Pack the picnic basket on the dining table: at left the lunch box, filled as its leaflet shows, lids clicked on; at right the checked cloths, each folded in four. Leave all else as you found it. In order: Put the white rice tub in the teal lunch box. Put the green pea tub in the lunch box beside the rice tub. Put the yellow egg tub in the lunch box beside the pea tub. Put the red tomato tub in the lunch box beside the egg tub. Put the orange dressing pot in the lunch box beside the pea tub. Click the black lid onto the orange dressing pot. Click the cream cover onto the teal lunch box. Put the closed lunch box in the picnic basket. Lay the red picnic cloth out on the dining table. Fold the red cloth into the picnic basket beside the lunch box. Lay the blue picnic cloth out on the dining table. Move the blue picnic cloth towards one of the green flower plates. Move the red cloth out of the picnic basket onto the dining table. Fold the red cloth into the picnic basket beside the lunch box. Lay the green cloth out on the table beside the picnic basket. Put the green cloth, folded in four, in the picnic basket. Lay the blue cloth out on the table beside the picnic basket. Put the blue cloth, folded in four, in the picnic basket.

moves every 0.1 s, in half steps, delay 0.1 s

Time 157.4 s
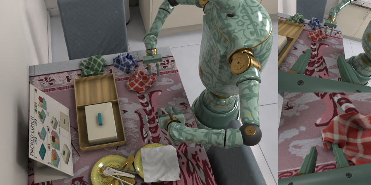C552 R522901592514571431402500480036e549826682 L530841494483542589598499519060e611804435

R503514486
R502512490
R504510493
R503506495
hold
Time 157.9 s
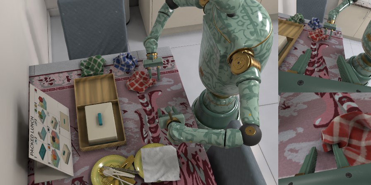C552 R522904589514571431402500480036e548828680 L530841494483542589598499519060e611804435

hold
R500500500
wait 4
R500500498
hold
R500500500
hold
hold
hold
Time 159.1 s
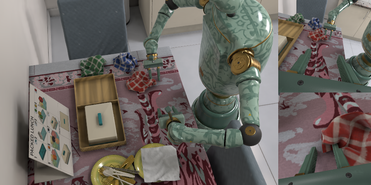C552 R522905589514571431402500480036e548828679 L530841494483542589598499519060e611804435

R500500500500500500464
hold
hold
hold
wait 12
R502492500
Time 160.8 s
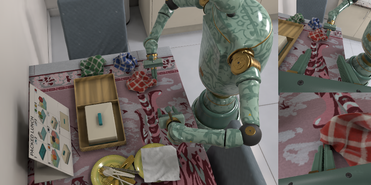C552 R522905589514571431402500480002e548828679 L530841494483542589598499519060e611804435

R502486502
R499478504
R499470504
R499462506
R501458506
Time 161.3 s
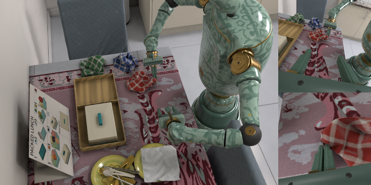C552 R522898590513571431402499480002e548825682 L530841494483542589598499519060e611804435

R499452506
R498446502502500500500
R498440500504500499500
R497434495504500499500
R495430493506500501500
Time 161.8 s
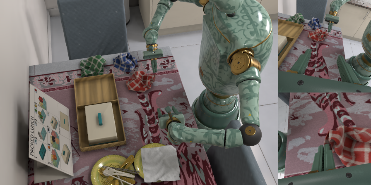C552 R521883590513573433402500481002e547817686 L530841494483542589598499519060e611804435

R496426491508498502500
R496422489508498502500
R495422487508500502500
R494422489508500502500
R494422489508500500500e475462491
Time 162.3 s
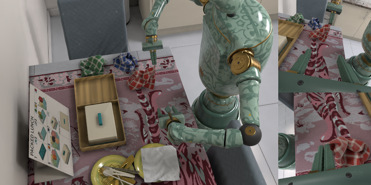C552 R519863587512578438402499481002e543809686 L530841494483542589598499519060e611804435

R496422489510500500500
R497422487510498502500
R497422487508498502500
R494422489508500502500
R494422489508500502500
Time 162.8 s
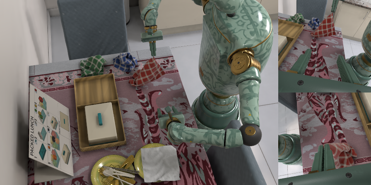C552 R518842584511583445402500481002e536799683 L530841494483542589598499519060e611804435

R496422489508500502500
R496422489508498502500
R494422489510500500500
R494422489510500500500
R496422489508500502500
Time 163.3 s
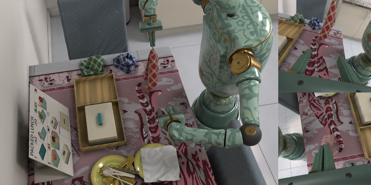C552 R516821581510587452402500481002e529788676 L530841494483542589598499519060e611804435

R496422489508500502500
R494422489508500502500
R494420489510498502500
R496422489510498502500
R496422489508500502500
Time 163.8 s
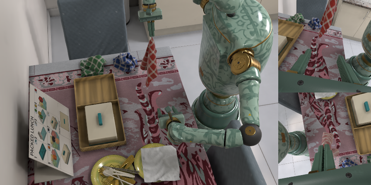C552 R514800578509591460402501480002e525774667 L530841494483542589598499519060e611804435

R496424489508500502500
R496432491508500502500
R498444491506500501500
R497458493504500501500
R498472498
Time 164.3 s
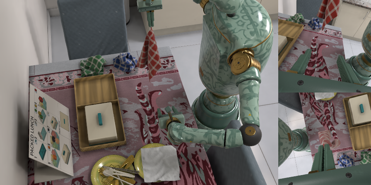C552 R513784576508594465402501481002e524762659 L530841494483542589598499519060e611804435

R500484500502500502500
R500494500
R500498500500500500500
hold
R502500500
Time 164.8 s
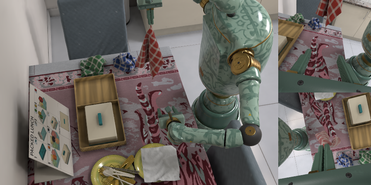C552 R512782576507594466402500481002e525761658 L530841494483542589598499519060e611804435

hold
hold
hold
hold
hold
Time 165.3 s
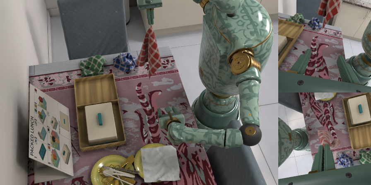C552 R513782576507594466402500481002e525761658 L530841494483542589598499519060e611804435

hold
hold
hold
hold
hold
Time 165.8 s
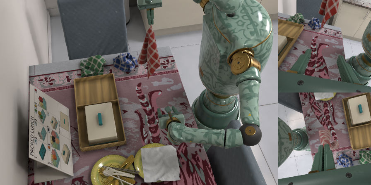C552 R513782576507594466402500481002e525761658 L530841494483542589598499519060e611804435

hold
hold
hold
hold
hold
